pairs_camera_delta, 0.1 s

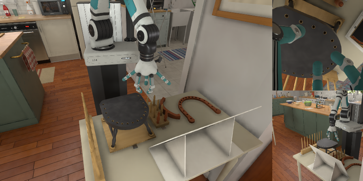R 44 -14 723, -1 82 57, -16 57 -81, 54, tips 0 -43 147, 113 -37 129, 18 25 147, -18 25 147, -113 -37 129. Base. Camera 662, 0 -82 -58

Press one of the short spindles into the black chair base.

position x=+33 y=+9 z=+25 rotation rx=+0.1 ry=+12.1 rz=+8.0 grip=-20 thumb thumb_x=+0 thumb_y=+12 thumb_z=-1 index index_x=+0 index_y=+0 index_z=+0 middle middle_x=-5 middle_y=-7 middle_z=-1 ring ring_x=+5 ring_y=-7 ring_z=-1 little little_x=+0 little_y=+0 little_z=+0
